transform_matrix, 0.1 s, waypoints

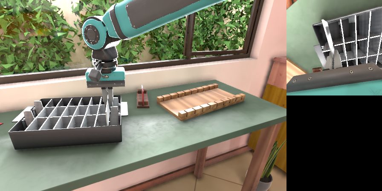R 636 329 843, 4 -2 -100, 45 89 0, 2. Camera 153 513 1103, 76 -50 -41, -55 -84 0
matrix: -0.893 0.448 0.041 0.636 0.448 0.894 -0.017 0.329 -0.044 0.003 -0.999 0.843; gripper: 0.002

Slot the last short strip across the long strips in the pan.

matrix: -0.894 0.448 0.010 0.638 0.448 0.894 -0.002 0.328 -0.010 0.003 -1.000 0.817; gripper: 0.001
